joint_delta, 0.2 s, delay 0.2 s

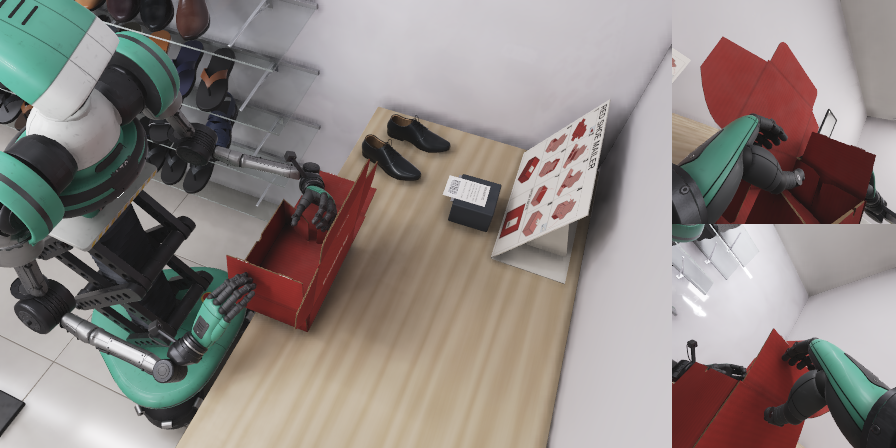R joints 2 12 1 95 127 -69 -98, 446 -86 915, 37 90 -23, 9 21 97, 77, tips 15 1 124, 21 93 126, 4 93 125, -13 93 121, -27 94 107. L joints 9 13 8 82 124 -69 -42, 486 154 903, 3 -100 -3, -82 0 -57, 52, tips 23 -17 125, 21 -83 125, 4 -84 125, -13 -85 121, -26 -88 109. Torso joints 253. Base. Camera 864 -555 1952, -23 56 -80, 92 40 1

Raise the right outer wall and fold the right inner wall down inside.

R504507492510481512503501t500500500i499500500m500500500r500500500l500500500 L504492501478506490489506t491506499i500500500m500500500r500500500l499501500
